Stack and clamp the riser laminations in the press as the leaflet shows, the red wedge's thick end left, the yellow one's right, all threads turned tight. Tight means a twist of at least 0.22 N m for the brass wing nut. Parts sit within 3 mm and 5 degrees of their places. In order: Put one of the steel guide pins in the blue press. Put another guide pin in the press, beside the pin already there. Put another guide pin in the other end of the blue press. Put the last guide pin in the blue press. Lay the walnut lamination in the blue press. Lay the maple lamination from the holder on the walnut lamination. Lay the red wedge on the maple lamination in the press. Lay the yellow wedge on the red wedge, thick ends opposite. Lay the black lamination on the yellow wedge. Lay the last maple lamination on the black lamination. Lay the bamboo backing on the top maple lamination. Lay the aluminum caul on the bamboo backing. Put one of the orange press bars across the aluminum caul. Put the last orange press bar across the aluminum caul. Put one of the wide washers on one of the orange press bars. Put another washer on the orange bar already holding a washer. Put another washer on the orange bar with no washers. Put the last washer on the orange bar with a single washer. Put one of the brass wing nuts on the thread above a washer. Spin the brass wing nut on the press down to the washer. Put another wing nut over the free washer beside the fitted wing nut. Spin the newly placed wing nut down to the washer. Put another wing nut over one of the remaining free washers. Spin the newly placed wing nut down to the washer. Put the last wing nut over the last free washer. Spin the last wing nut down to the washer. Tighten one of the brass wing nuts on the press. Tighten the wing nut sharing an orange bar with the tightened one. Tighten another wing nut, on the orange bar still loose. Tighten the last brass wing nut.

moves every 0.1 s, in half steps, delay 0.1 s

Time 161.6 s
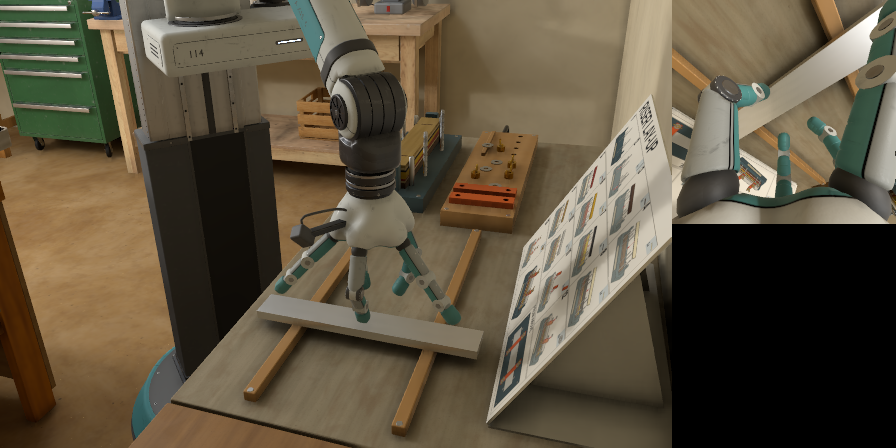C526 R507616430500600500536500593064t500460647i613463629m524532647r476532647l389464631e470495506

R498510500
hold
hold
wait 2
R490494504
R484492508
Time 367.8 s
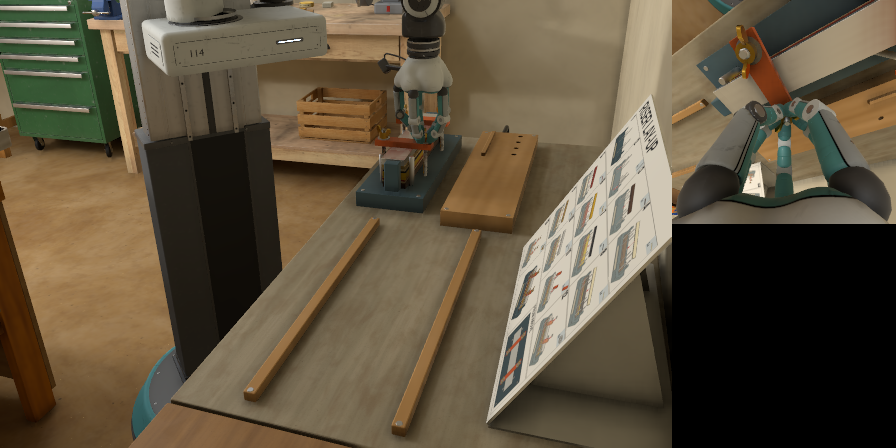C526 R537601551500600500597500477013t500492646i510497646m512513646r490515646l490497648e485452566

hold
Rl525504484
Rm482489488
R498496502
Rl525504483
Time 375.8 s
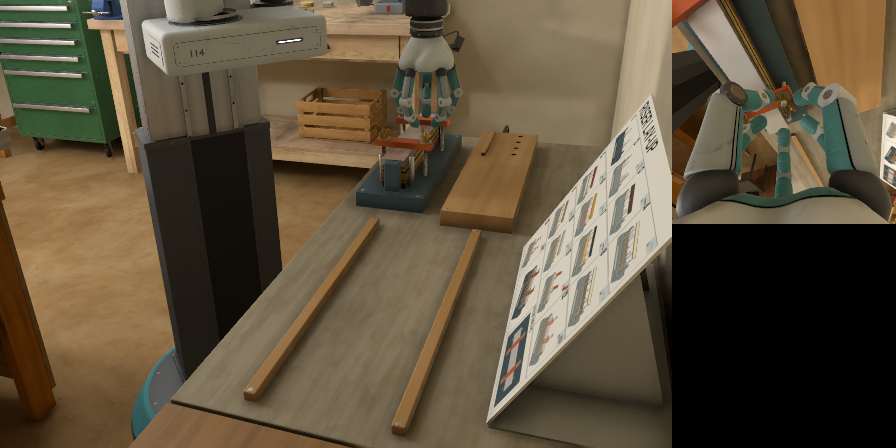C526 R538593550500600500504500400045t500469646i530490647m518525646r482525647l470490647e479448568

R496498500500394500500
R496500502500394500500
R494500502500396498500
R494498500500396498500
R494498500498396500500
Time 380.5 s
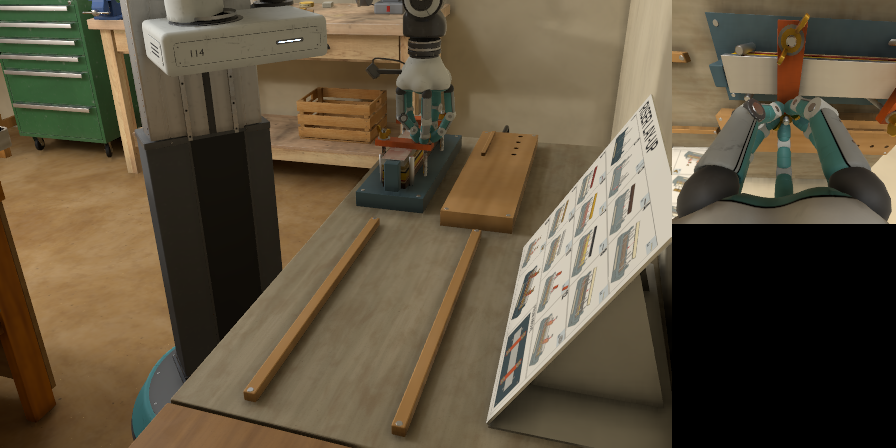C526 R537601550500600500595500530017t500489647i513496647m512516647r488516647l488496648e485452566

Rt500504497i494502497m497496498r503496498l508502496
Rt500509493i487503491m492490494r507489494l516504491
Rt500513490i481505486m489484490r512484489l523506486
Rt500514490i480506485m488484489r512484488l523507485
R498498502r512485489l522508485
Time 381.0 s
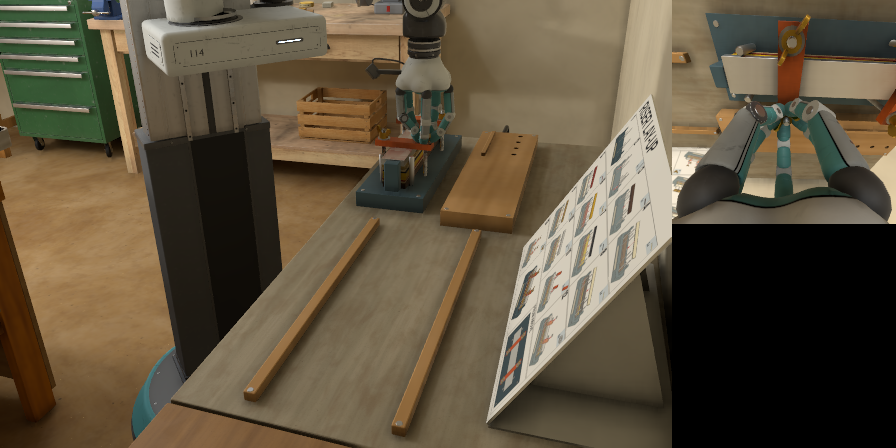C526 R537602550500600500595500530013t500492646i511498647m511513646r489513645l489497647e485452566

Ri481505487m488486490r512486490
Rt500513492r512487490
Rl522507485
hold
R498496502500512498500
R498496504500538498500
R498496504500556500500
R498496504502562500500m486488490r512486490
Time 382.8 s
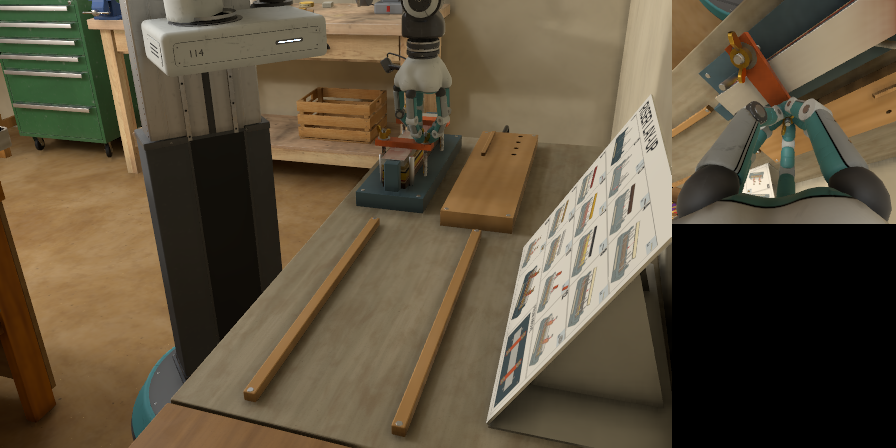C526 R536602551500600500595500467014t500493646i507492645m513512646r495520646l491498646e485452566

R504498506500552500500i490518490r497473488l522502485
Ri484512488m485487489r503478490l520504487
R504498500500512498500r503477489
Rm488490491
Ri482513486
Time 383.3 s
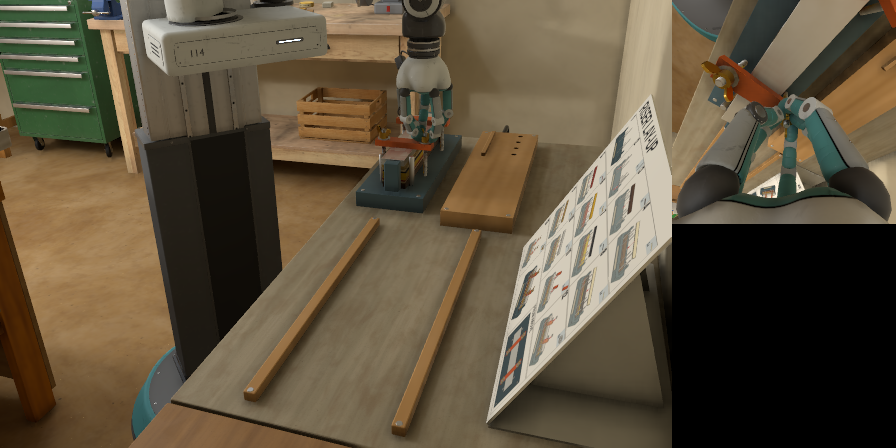C526 R537602552500600500582500443012t500494645i509490647m512508644r497521645l493495646e485452567

R500496498500502500500t500506497i490507494m493496496r503490496l509504494
Rt500499500i499500500m499500500r500500501l500500501
Ri501500500m500501500r499500500l499500500
Rt500499500r498500500l499500500
Rt500500499i500501498m500501499l499500499
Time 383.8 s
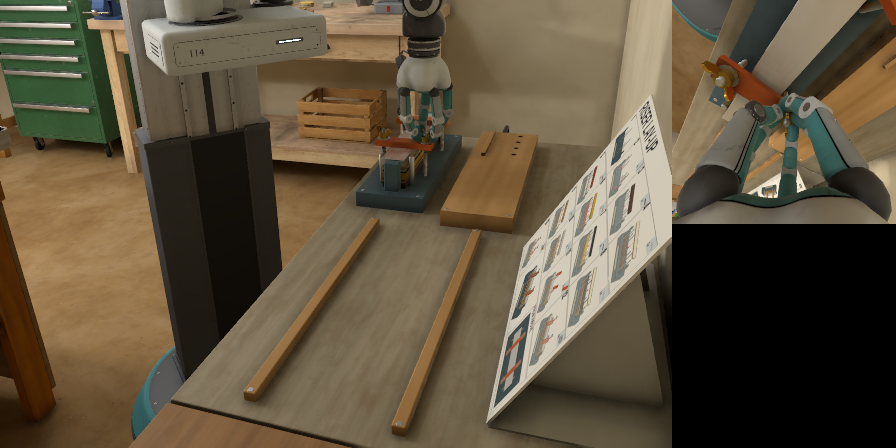C526 R537602552500600499582500442016t500492646i512488648m513509645r498523646l492494646e485452567

Rt500499500i500501499r498501500
Rt500495500i504500499m502505500r495504501l494500500
Rt500486500i509501499m504511501r488505501l485499500
Rt500483500i513501498m505515502r484508501l482498500
Rt500484501i516501498m506514502r482510500l484497501
Rt500491501i511502499m504509501r484508499l491498501
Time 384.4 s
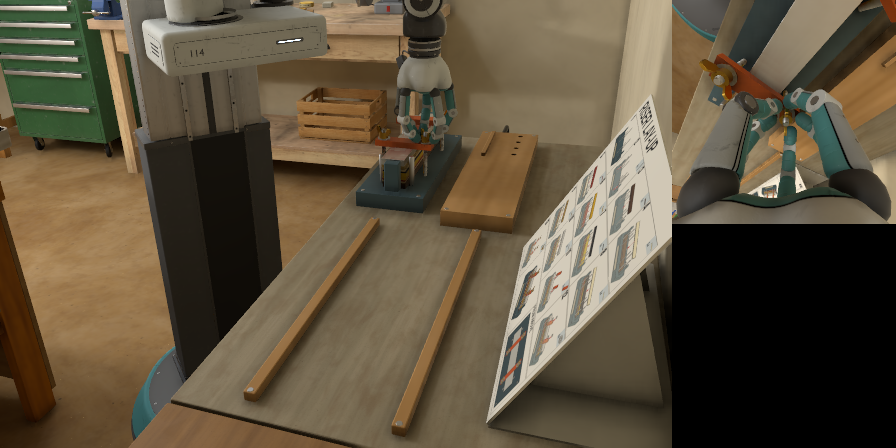C526 R537602551500600500582500442039t500477646i521489646m517521646r486529646l478493646e485452567

Ri504502501m501503501r493501500
R498490500m499500500r500496500
R498474500m498499500r504494501
R488462504500484500500t500498500i501500500r500500501l499499500
R474458507500454500500m499499500r501499500
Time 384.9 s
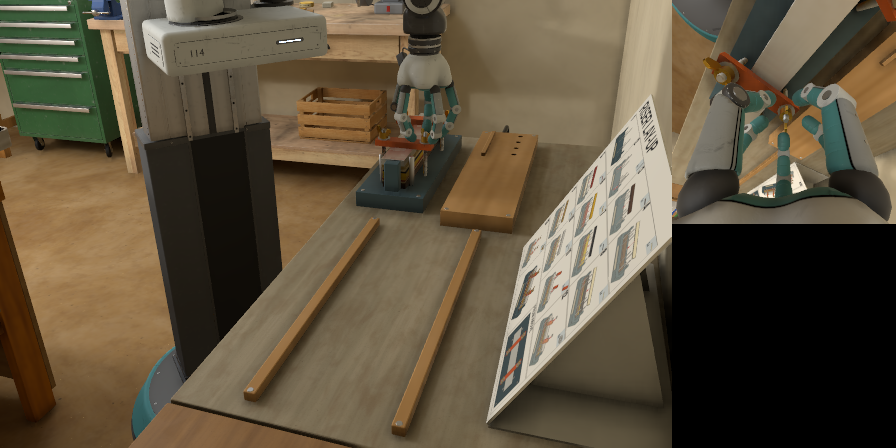C526 R537599551500600500581500442050t500471647i528491647m519526647r477530646l472492647e483451567

R464468511500426500500r502497500l499499500
R456484515500408500500r503496500
R452496515500402500500r503496500
R450498514500400500500r503497500
R452498513500402500500
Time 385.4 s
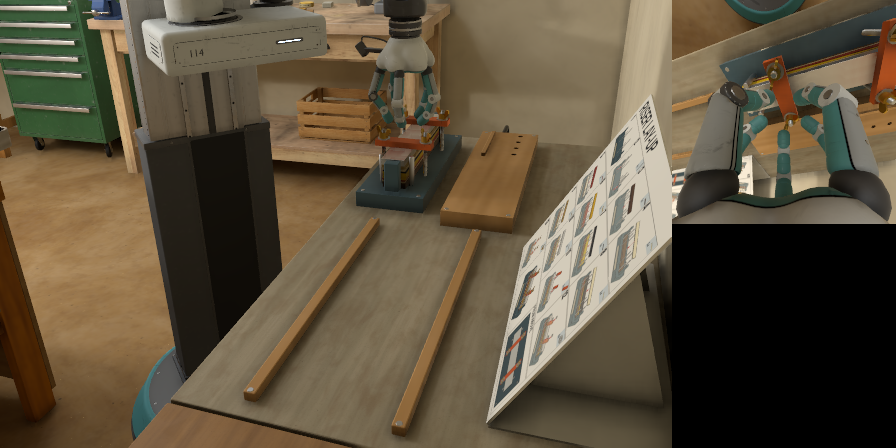C526 R526593554501600500599499517047t500469647i530491646m518525647r480527647l471491647e472444570

R458500511500414500500
R466504509500432502500
R478506507498456502500
R490506504498478500500
R496504502
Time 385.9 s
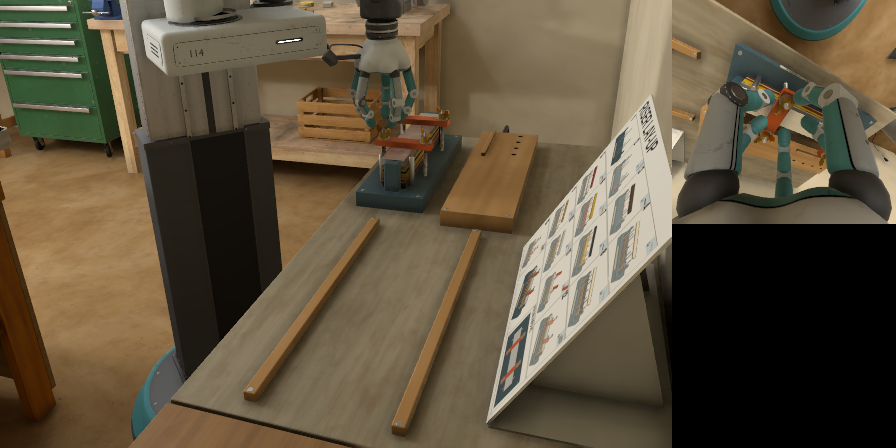C526 R518594557500600500571500571046t500469647i530491646m518525647r482525647l471491647e470443571

hold
hold
R496498500
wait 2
R498504500502502500500t500501500i499500500m500499500r500499500l501500500
R498512500502506500500
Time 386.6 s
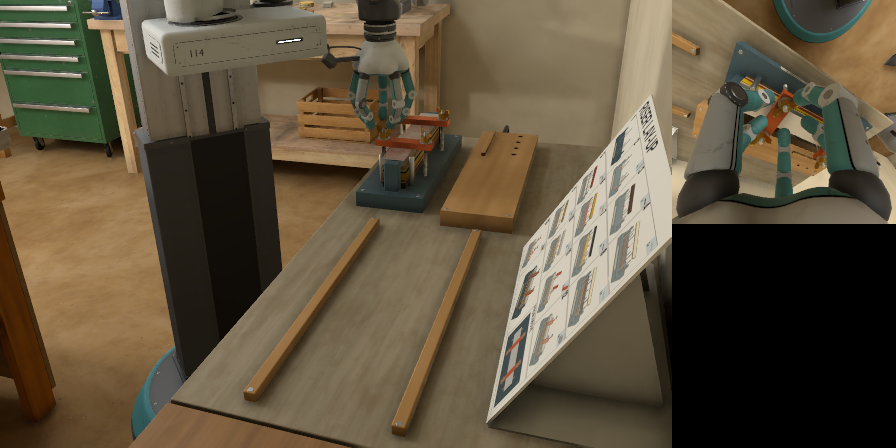C526 R518595557500600500569500573046t500469647i530491646m518525647r482525647l471491647e470443571

R498520498500508500500t500504498i495501498m497495498r503495498l506502498
R498524498500506500500t500501500i499500500m499499500r501499500l501501500
R498522500t500501500i499500500m499499500r501499500l502501500
R496518500t500505498i493502497m496494497r504494497l507502497
R498510500t500500501i500500501m500500501r500500501l500500501
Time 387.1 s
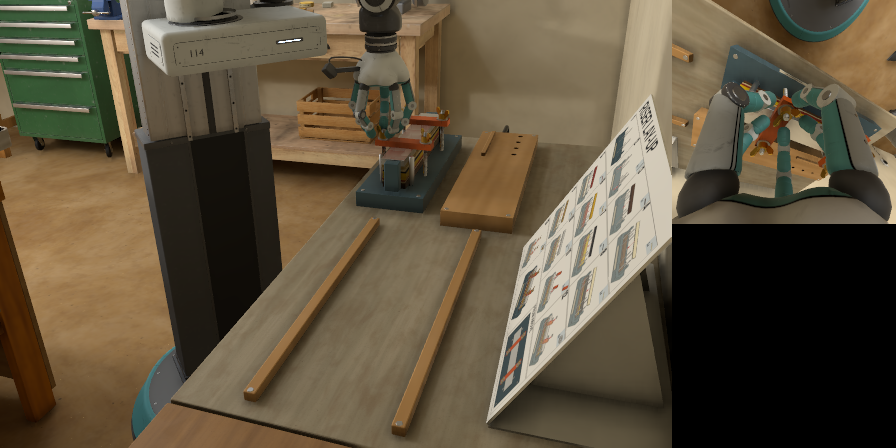C526 R518600557500600500572500569041t500471646i527491646m517523646r483523646l474492646e475446569

Rt500501500i498501500m499498500r501498500l502501500
Rt500505498i494502497m496494497r504494497l507502497
Rt500502501i500500501m500500501r500500501l499500501
Rt500503501i498501501m498498501r502498501l501500501
Rt500501502l500500503
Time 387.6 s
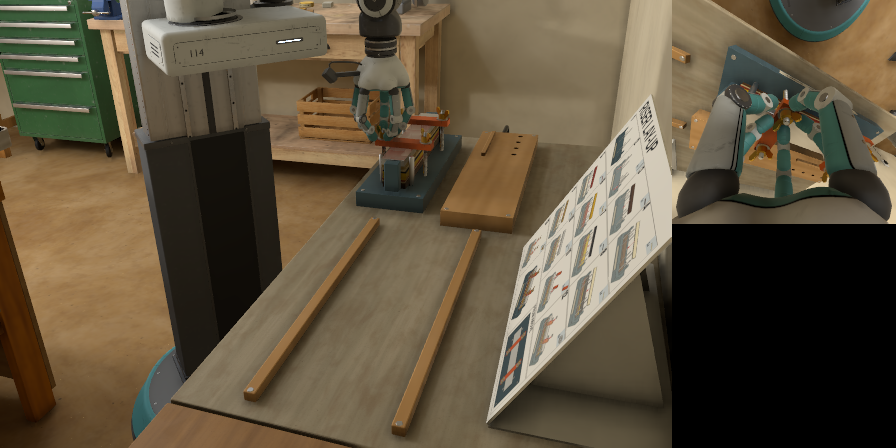C526 R518601557500600500572500569030t500476646i523493645m514518645r486518645l479493645e476446569

Rt500504500i497501501m498498501r502498501l503501501
Rt500505500i496501500m497496500r503496500l505502500
Rt500505500i496501500m497496500r503496500l506502499
Rt500505500i495501500m497496500r503496500l506502500
Rt500505500i496501500m497496500r503496500l505502500
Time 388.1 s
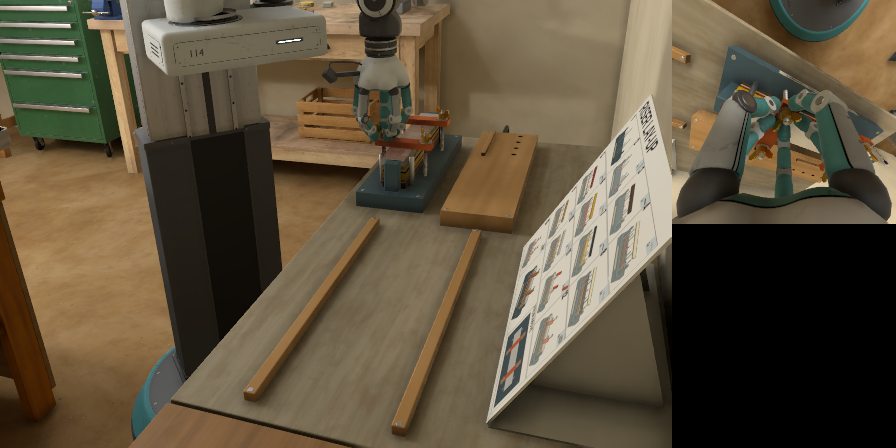C526 R518601557500600500572500569023t500480647i520493646m512516647r488516647l482494647e476446569

Rt500505500i496502500m500500499r500500499l505502500
Rt500505500i495502500m500500499r500500499l506502499
Rt500505500i495502500l507503499
Rt500505500i495501500l507503499
Rt500505500i495502500l507503499
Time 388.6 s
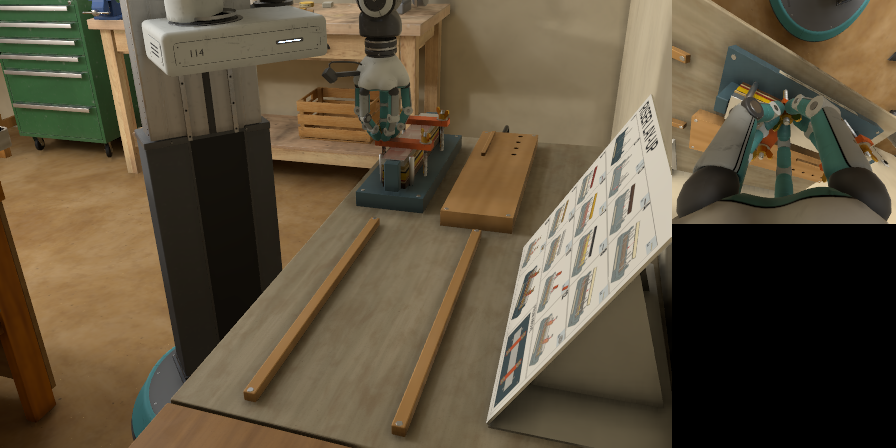C526 R518601557500600500572500569018t500488647i514496647m512516647r489516647l488495648e476446569

Rt500506500i499500500l509504501
Rt500506499i497501499l505502499
Rt500507495i490503494m494492496r505493496l511504492
Rt500512491i483505489m490486491r510487491l518506484
Rt500515489i479506485m487482487r512483488l523507481
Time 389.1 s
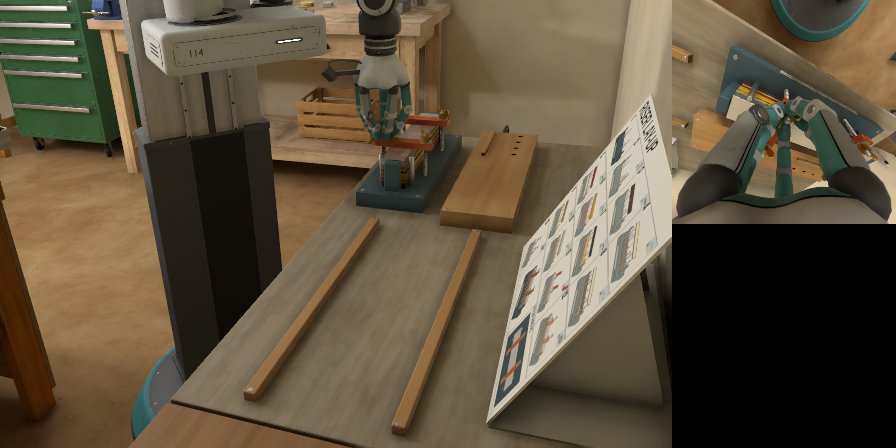C526 R517601556500600500572500569016t500491648i513497648m512516647r489515647l490497650e476446569

R498500502i480506486m488484488r512485489l523507483
Ri481506487m488485489r513487490l522507484
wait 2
R496498504500542500500
R496498506500586500500
R496498506500602500500l523505485
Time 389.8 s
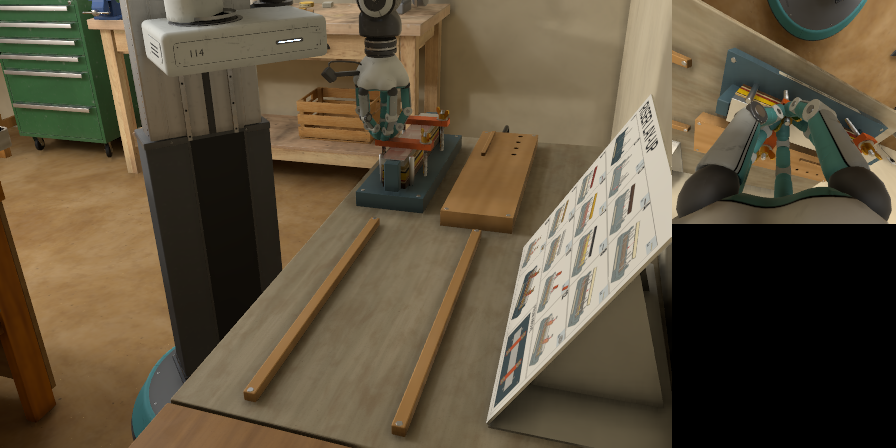C526 R517601557500600500580500560012t500492646i511497646m511514646r489513645l490498648e476446569

R498498506500604500500
R498498508500604500500l523504485
R500498506500604498500m486487490
R502498506500604498500
R502498506500602500500m485488490l523503485
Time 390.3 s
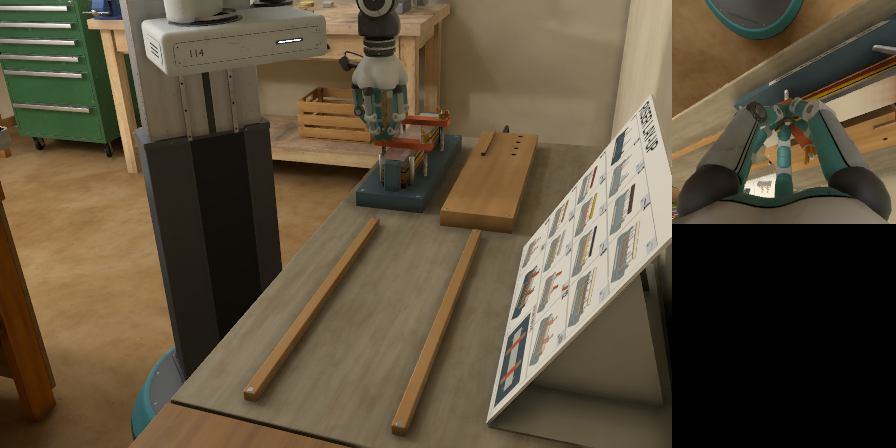C526 R517601558500600500595500468013t500492646i511496646m512513646r490514646l490498648e476446570

R502498504500602500500
R504500504500604500500
R502498502500580498500
R500498500500538498500m485488489l523506484
hold
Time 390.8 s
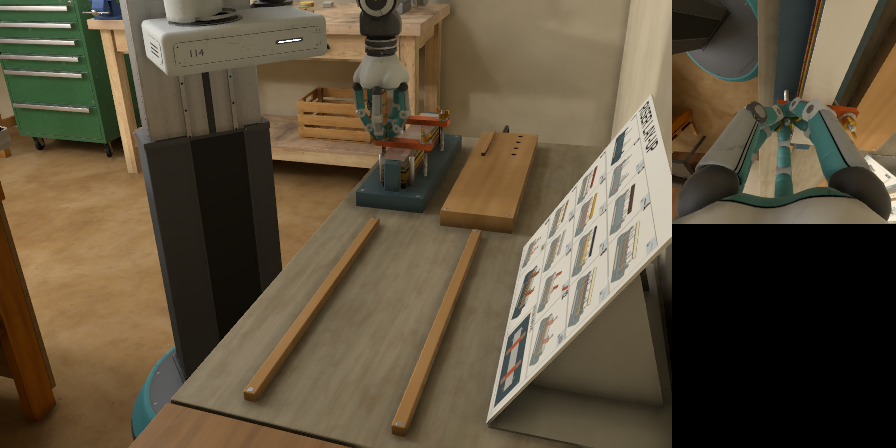C526 R518601559500600500533500406013t500492646i511496646m512514646r490514646l490498648e476446570

hold
R502498500500538500500
R502498500500578500500m484488489
R504498498500592500500
R502498498500586500500l524505484
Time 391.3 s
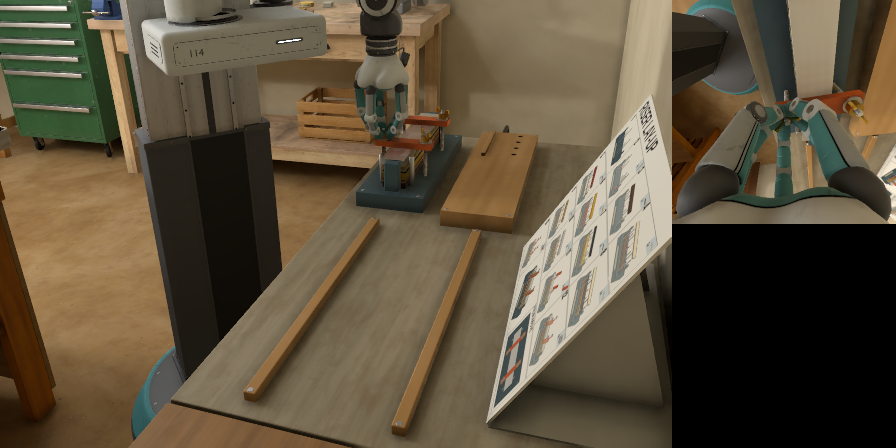C526 R518601559500600500493500400012t500492646i511496646m512514646r490514646l490498648e477446570

R500498498500554500500
Rm484489490
hold
R498498498500500498500
Rl524505483
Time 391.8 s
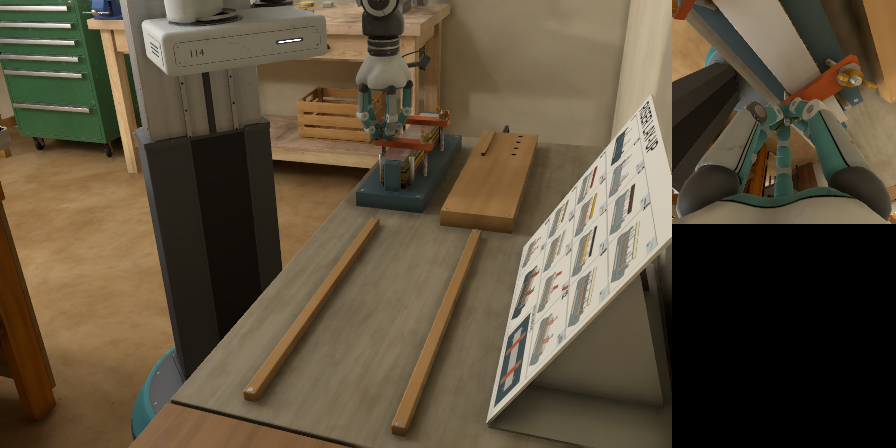C526 R519601559500600500461500408013t500492646i511497646m511514646r489513646l490498648e477446570

hold
R498498498500506500500r513487490
R500498498500538500500
R500498496500572500500
R500498496500588500500l525505483
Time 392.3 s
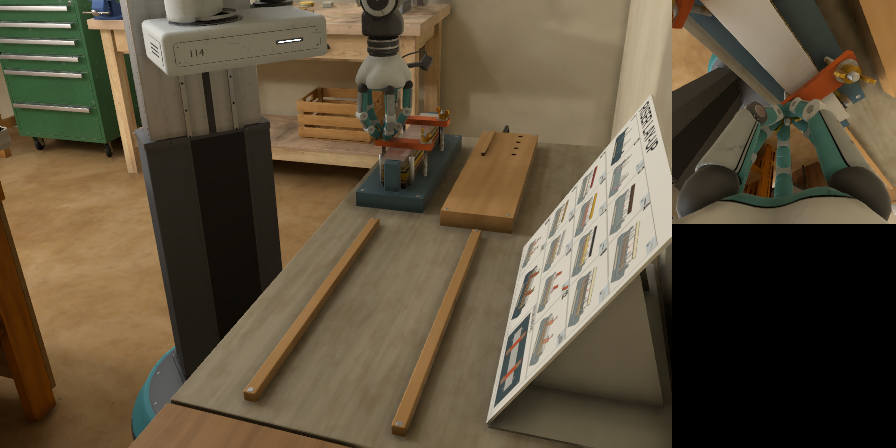C526 R519601559500600500443500418013t500492646i511497646m511514646r489514646l490498648e477447570

R500498496500586500500
R498498496500554500500
R496498498500520500500
hold
Rm483489489
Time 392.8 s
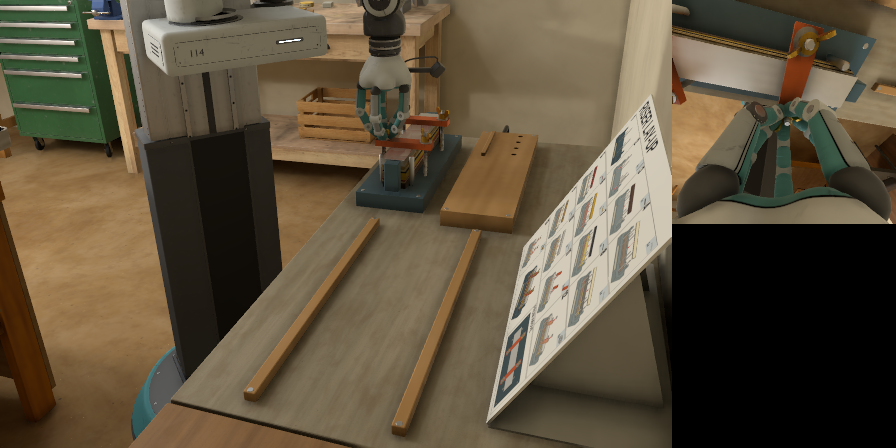C526 R520602559500600500411500455013t500492646i511497646m511514646r489514646l490498648e477447570

R496498498500504500500l525504482
R496498498500530500500r513488490
R498498496500558500500
R496498496500572500500r514487489l523506484
R496498496500570500500r513488490
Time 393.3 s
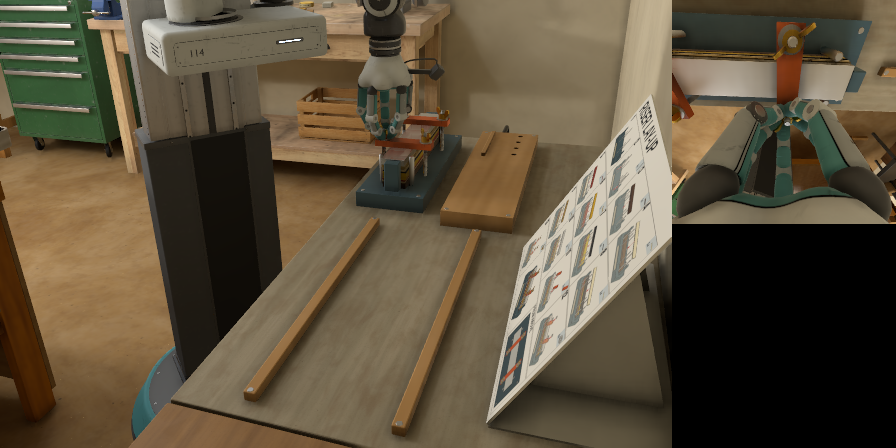C526 R520602558500600500401500484013t500492646i511497646m511514646r489514646l490498648e477447570

R496498498500544500500
R496498498500516500500
Rt500513492l524505484
Rm484489490
Rt500510494i485504491m489490493r510491493l519504489
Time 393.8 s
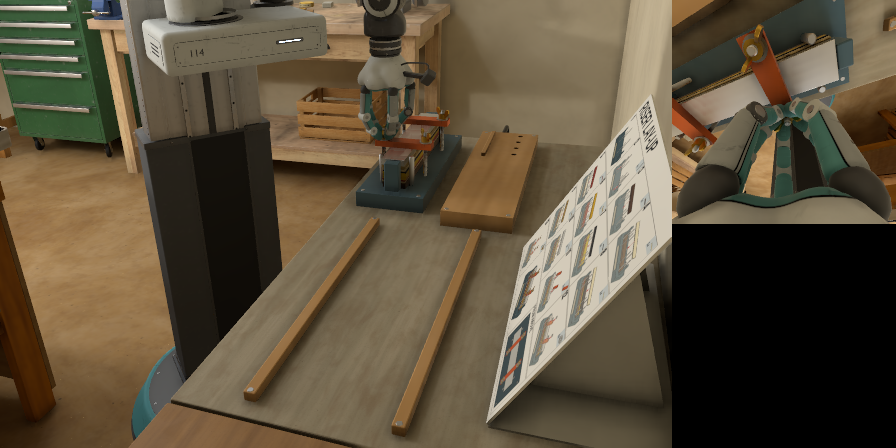C526 R520602558500600501401500511013t500492646i511497646m511514646r489514646l490498648e477447569

Rt500503498i495502497m496497498r504497498l507501497
Rt500499500i501500500m500501500r500501500l499500500
hold
R496500500m500501499r500500499
Rt500500499i500500499m500501499r500501499l500500499
Rt500498500i502499500m502502500r499502500l498500499
Rt500492500i506498500m504506500r497506500l492498498
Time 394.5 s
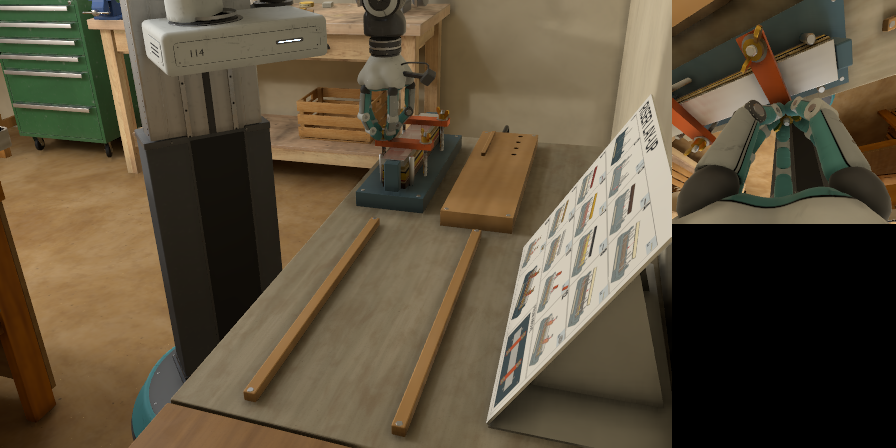C526 R520601557500600500401500511017t500490647i513497647m512516646r487515646l488497648e477447569

Rt500488500i509496500m506508500r494510500l487495497
Rt500486500i511496500m507510500r493511500l483494497
Rt500488500i510496500m506509501r494509501l486495499
Rm503505501r497505501l494497501
Rr499501501l499499502
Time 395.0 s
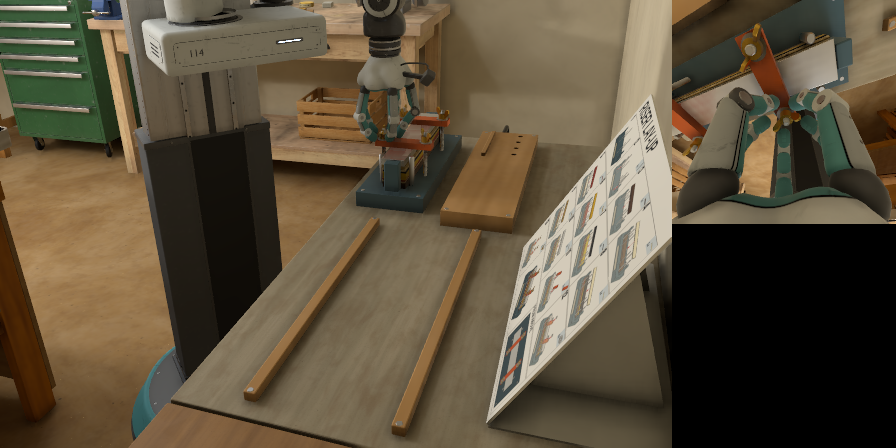C526 R520602557500600500401500511046t500474646i525492646m520527646r480527646l471491645e477447569

Rm499499500r501499500
R498496500t500499500r501498500l502501501
R496482500m498498500r502498500
R496466500500494500500m498497500r502498500
R496464502500460500500m498497500r502497500
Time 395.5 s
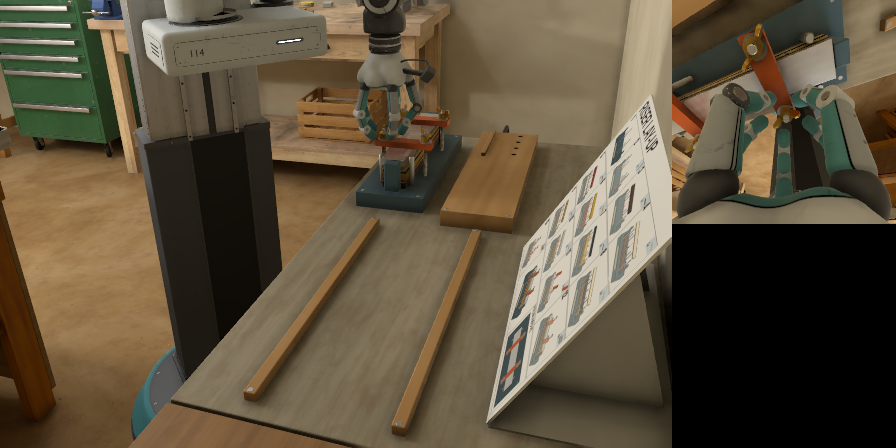C526 R520598557500600500400500509046t500471646i527491646m519526647r481526647l472491647e474445570

R496470502500424500500t500498500i502499500m499499500r501499500l498499500
R496480500500404500500
R496488500500398500500
R496494500500396500500
R496496500500396500500
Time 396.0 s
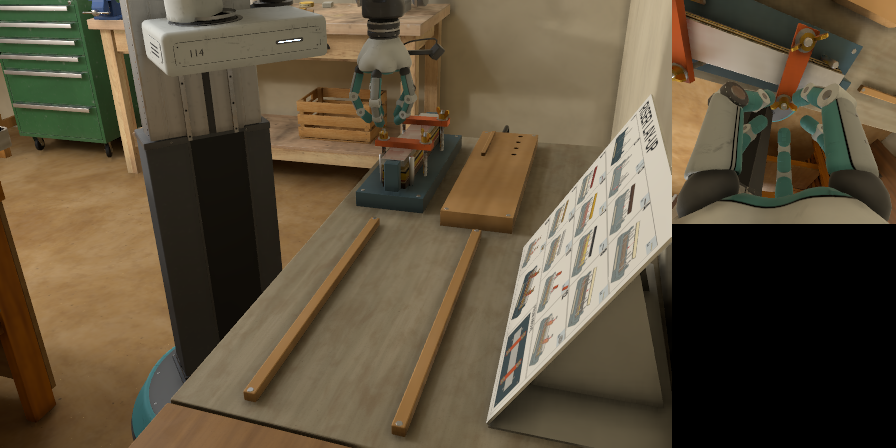C526 R519593558500600500429500430045t500469646i529490646m518525647r482525647l471490647e470442572

R494496500500396500500
R494496500500396500500
R494498500500396498500
R494500500500396498500
R494500500500396500500
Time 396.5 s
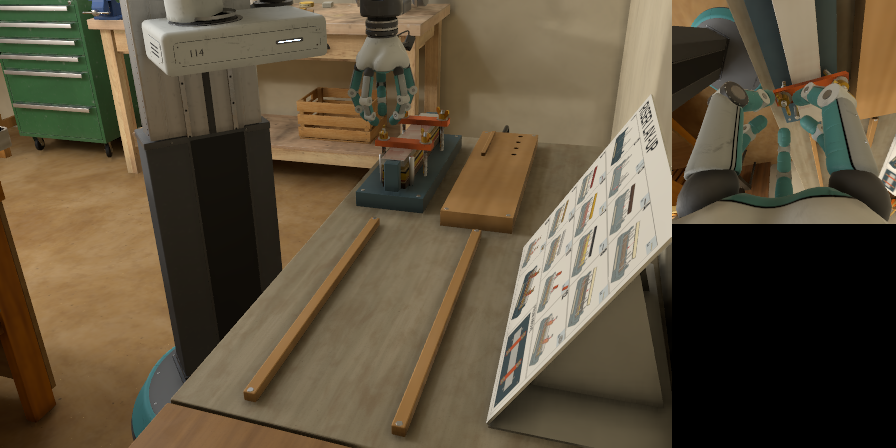C526 R518593558500600500519500402045t500469646i529490646m518525647r482525647l471490647e469442572

R496498500500396500500
R496498502500396500500
R494500502500396500500
R494500500500400500500
R496502500500408500500
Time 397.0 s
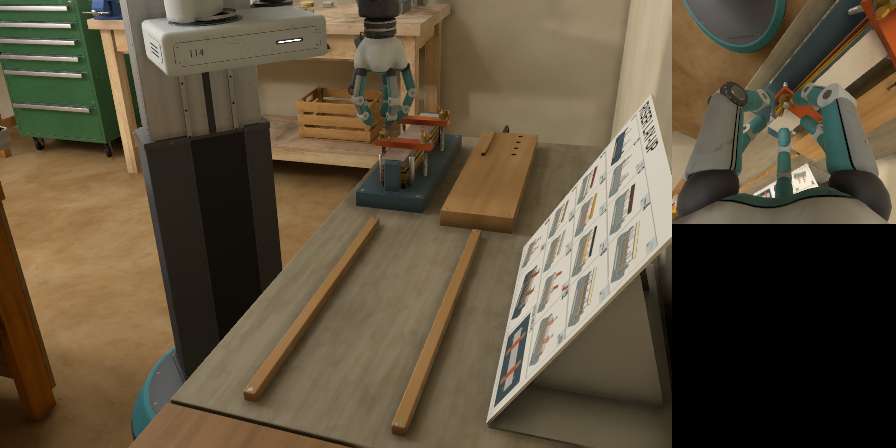C526 R517593558500600500588500453045t500469646i529490646m518525647r482525647l471490647e469442572

R496504500500426500500
R496506500500454500500
R496506500500476500500
hold
R498500500
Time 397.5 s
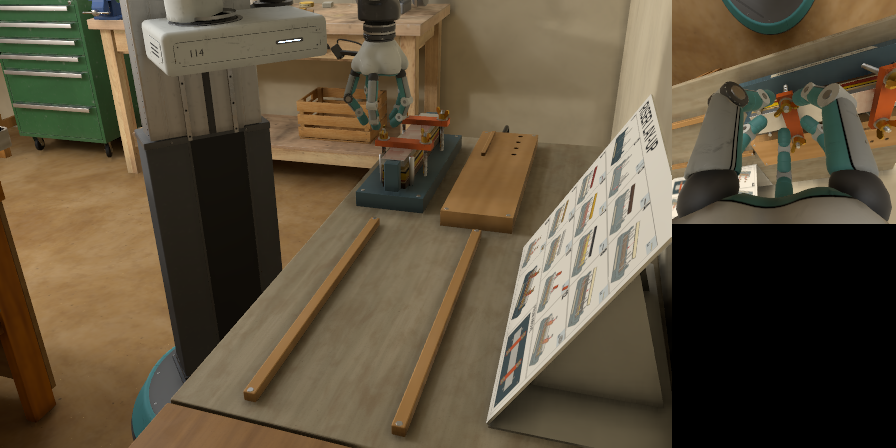C526 R517595558500600501600500500045t500469646i529490646m518525647r482525647l471490647e470443571

hold
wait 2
R498504502500500498500t500503500i498501500m499498500r501498500l503501500
R498510502t500502499i497501499m498496499r502496499l505502498
R496518502t500507498i491503497m494491496r506491496l511504496
R498524502498500500500t500501500i499501500m499499500r501499500l501500500
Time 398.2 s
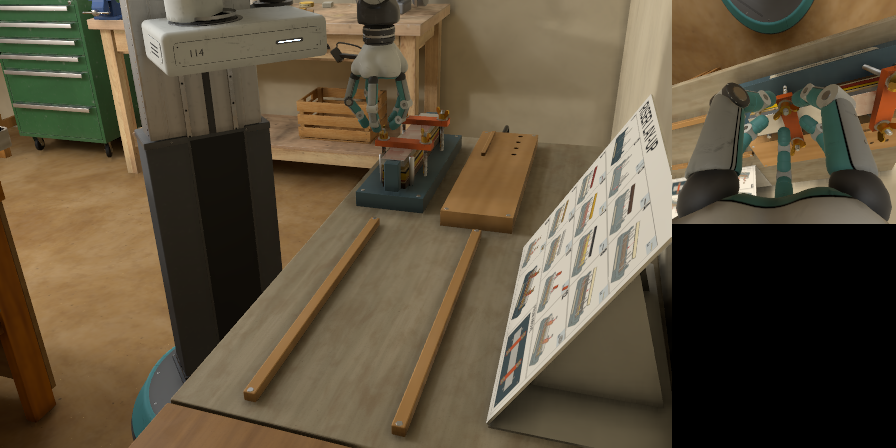C526 R517597558500600501600500500040t500471646i527491646m517523646r484522646l474491646e471443571

R498524500t500503499i495502498m497496498r503496498l505501498
R498518500t500498501i503499502m502503502r498504502l496498502
Rl497499501
hold
Rt500500501i500500501m500500501r500500501l500500501
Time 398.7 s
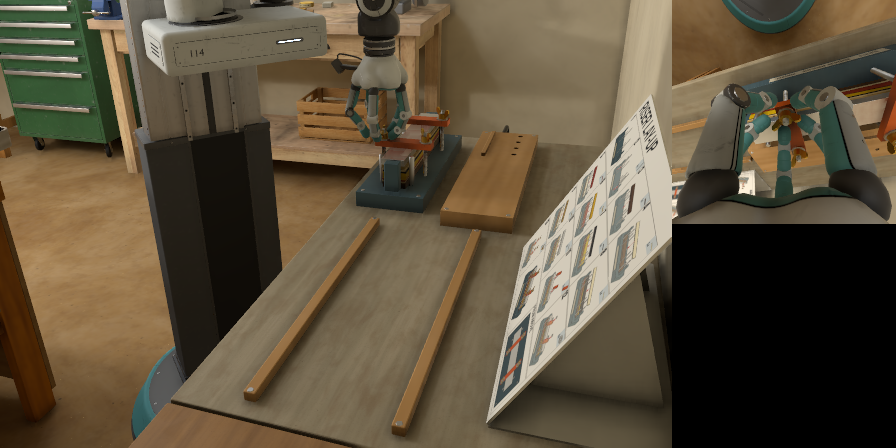C526 R517601558500600500600500500038t500473646i526492646m516521646r485522646l475491646e476446570

Rt500504500i496501500m497497500r502496500l504501500
Rt500504500i495502500m497496500
R498500500t500505500i495502500m497496500r503496500l505502500
Rt500504500i495502500m497496500r503496500l504502500
Rt500504500i495502500m497496500r503496500l504502500
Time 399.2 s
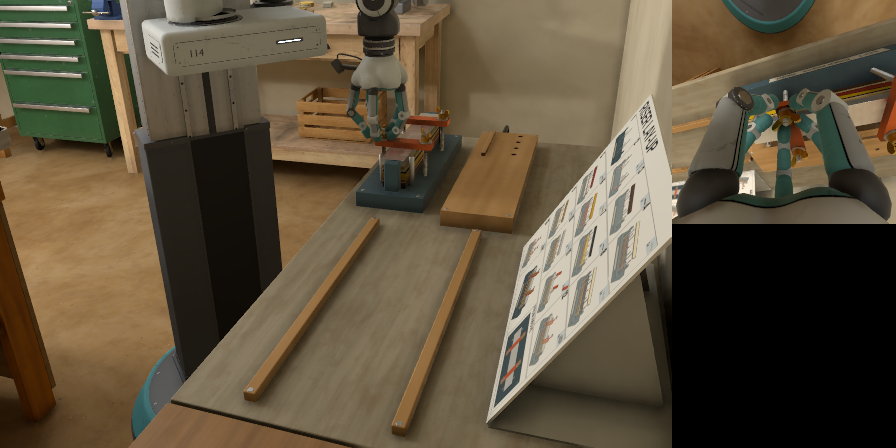C526 R517602558500600500600500500029t500477646i521493647m513518647r487518647l479493646e476446570

Rt500505500i495502500m497496500r503496500l505502500
Rt500504500i494502500m497495500r502498500
Rt500504500i494502499m500499499r500500499l505501500
Rt500505500i494502499r500500499l505502499
Ri494501500l506502500
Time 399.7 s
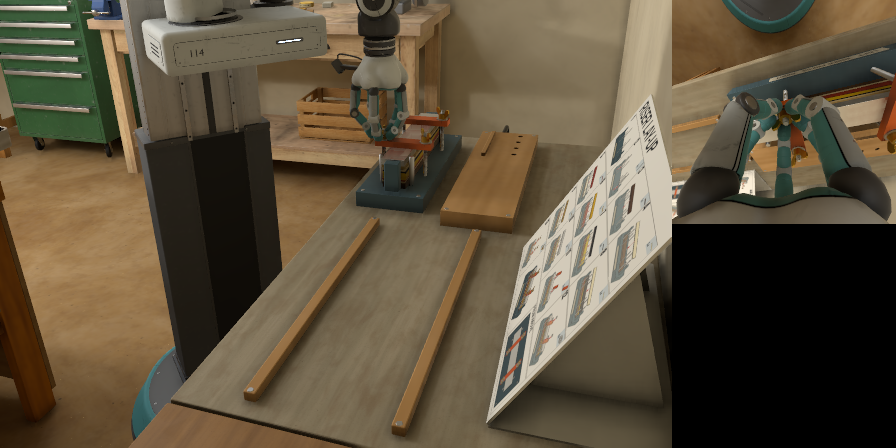C526 R517602558500600500600500500021t500484646i513496646m511516647r488516647l485494647e476446570

Rt500505500i495501500l505502500
Rt500505500i500499500m500499500l505502500
Rt500505500i501500499l506503499
Rt500506500m500499500l502501499
Rt500506500
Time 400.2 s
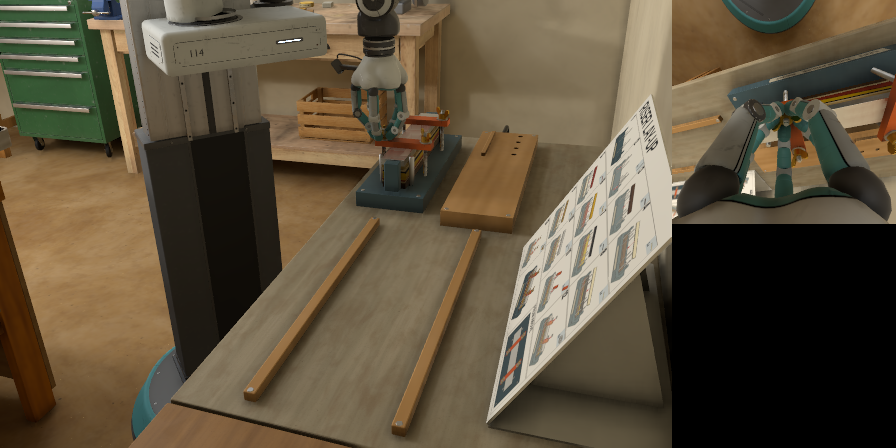C526 R517602558500600500600500500018t500489647i512497647m511516647r488517647l488496648e476446570

Rt500504499i498500499m499498499l504502498
Rt500507495i491502495m495492495r505492496l512504494
Rt500511492i484504491m490486491r510486492l519506489
Rt500515489i480505487m488482488r512483488l523507484
Rt500514491
